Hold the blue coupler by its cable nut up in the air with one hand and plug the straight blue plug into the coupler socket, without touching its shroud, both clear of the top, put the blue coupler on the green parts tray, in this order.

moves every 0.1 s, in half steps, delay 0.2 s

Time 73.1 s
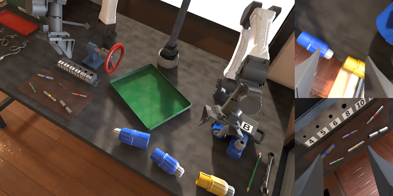C551 R430673441495584446566462435075 L571675363457581460589531467075

hold
R515498483502484506500 L492500493495512494500
R538496454507460515500 L480500485488534482500
R555496428510438522500 L470498475482552474500
R562498414513428526500 L466498471478560472500
R567500408513422526500 L465500472476564470500
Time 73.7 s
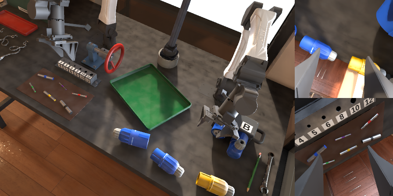C551 R435673435499585448578468446075 L568675361457582462585523453075

R572500404509420524479 L463502473478566469495
R573502403507418522500 L463502473478568469500
R576504403506418521500 L465504472478568472500
R577508405503418520500 L465506472478568472500
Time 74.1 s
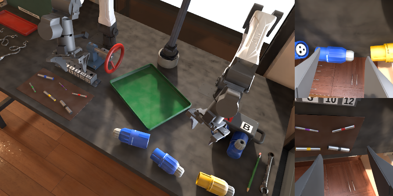C551 R448673416509589455599486492062 L561675355458585467559498419075

R578510409501418517500 L463506473479570473500
R578512415500416516500 L464506475480570475500
R577514413498416514500 L466506473478570476500
R577516413497416512500 L465508472478570476500
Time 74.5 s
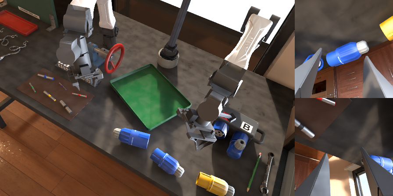C551 R463674397520591463589499546054 L554676350459587473514477404070

R575516412493416511500 L463510473480570478500
R570516418492424506500 L464508475482566481500
R564518426494432505500 L471508477483558483500
R547518450497450502500 L479504483488542489500
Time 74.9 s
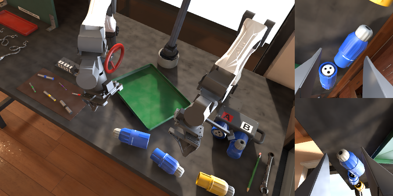C551 R477676379530591473550509586054 L547678345461590479466465413070

R525516480501474502500 L489504493495522494500
hold
L497502500
hold
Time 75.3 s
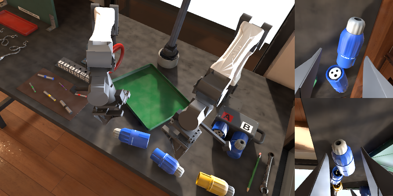C551 R484678370535591479525513596054 L544678342462591482444462427070

R511506491496500498500 L489514496500502503500
R527520479489500496500 L477534488498504507500
R536544474489500496500 L469552484498504510500
R535564477495500497500 L469558487
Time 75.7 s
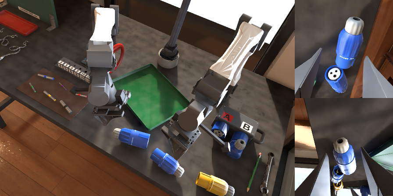C551 R485679369535591477525514596054 L543680341461590481444460427070

R527562483 L474552490501502504500
R519548485 L480544491
R511532491500500500500 L489532496500500500500
hold
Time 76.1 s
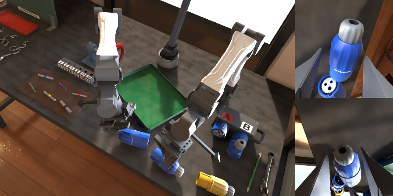C551 R491690365536589474525517595054 L537689338456588481445457429070

hold
hold
R507500499497502500500 L496508495500498500500
R513490497494502499460 L493510491500496500460
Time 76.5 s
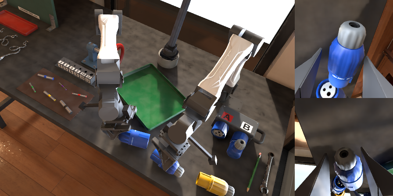C551 R491692364536589473525518595054 L536691337457588480445457429070

R513494500497502500460 L494510492500498500460
R507498499497502500460 L495504494498500501460
R503498498497500500490 L499502498500500500460
R503498498500500500490 L497502500500500500490
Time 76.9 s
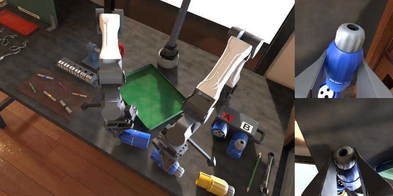C551 R493692364536589472526519595033 L535693336457588480446457428051

R502498499498500501490 L497502500499500498490
R502496496 L497502500499500498490
hold
hold
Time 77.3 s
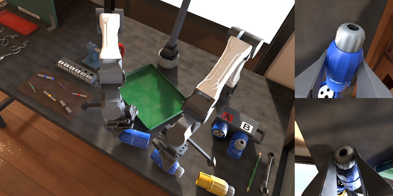C551 R493692364536589472527519594033 L535693336457588480446457428051

hold
R509462511496500498500 L507468512497500502500
R517430527493500498500 L515436529494500502500
R522402554493500498500 L524414550488496507500
R524392565495502497500 L526412558482492512500
R522408572498502494500 L533430563473486517500
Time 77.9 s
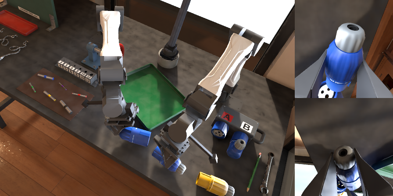C551 R494689367536589473527518595033 L537689339457588480445457428051

R521436571501502494500 L533450561467482519500
R517462556502502496500 L531468557465482520500
R516476539502502496500 L527472553465480523500
R514478524499502496500 L526472551465480523500
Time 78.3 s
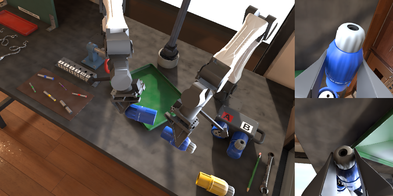C551 R498675381537589474528516595033 L544676352452580464455443431051

R513476523498502494500 L527470553463480524500
R515474522 L527472553463480524500
R515474522498500494500 L524474552464480526500
R518472529499500496500 L517476550468482523500
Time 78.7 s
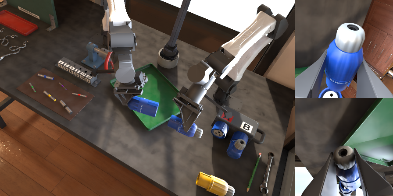C551 R500674389537590477530512595033 L550673364450565443471425440051

R522472534501502494500 L509474547471484521500
R521474527 L489476534480488516500
R519476508 L472476522487494513500
R515482496 L469480512
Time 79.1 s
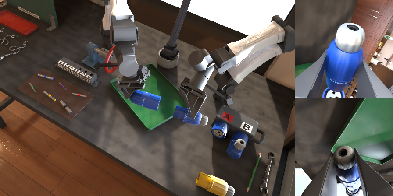C551 R502671395537590479531509595033 L555671375451546426487412454051

L475480504
L484482500
hold
hold
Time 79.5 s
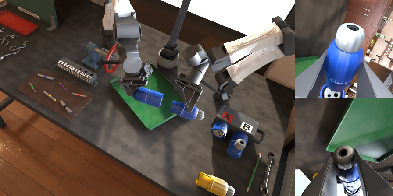C551 R503671397538590480531508595033 L551670379452541423490410458051

L485486507499498506500
L476488514504498505500
L475490517504498505500
L482488512504496505500
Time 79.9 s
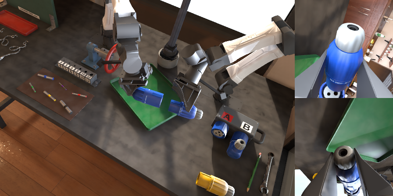C551 R503671397538590480531508595033 L549670380451542423491410457051

L485490510
L487490506
L488490504500498503500
L490488503
